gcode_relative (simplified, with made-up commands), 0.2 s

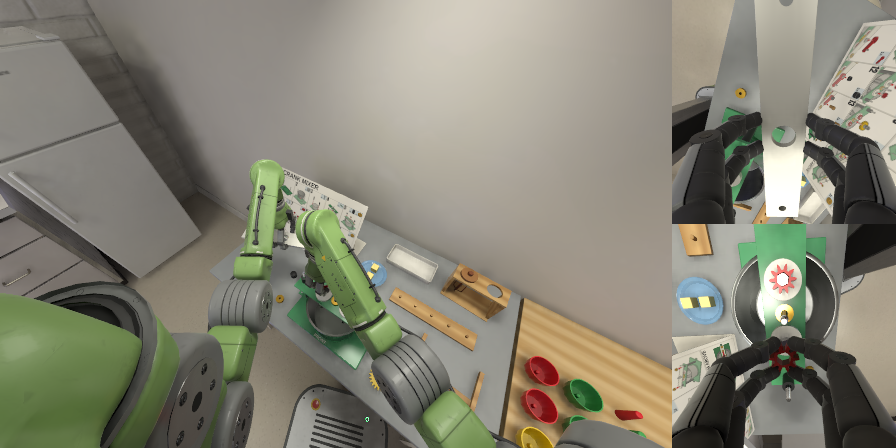R 400 119 206, 0 -1 -100, -91 41 -1, 7, tips 19 -11 146, 18 12 147, -18 11 146, -18 -12 146. L 521 291 226, 0 0 -100, 100 1 0, 44, tips 19 29 146, 18 -30 146, -18 -30 146, -18 30 146. Base. Camera 109 20 822, 64 14 -75, 22 -98 0

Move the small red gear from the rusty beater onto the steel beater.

T1 G91 G1 X-1.4 Y3.1 Z-20.2 A0.0 B0.0 C0.0 S0.0
T2 G91 G1 X0.0 Y0.0 Z0.0 A0.0 B0.0 C0.0 S28.7
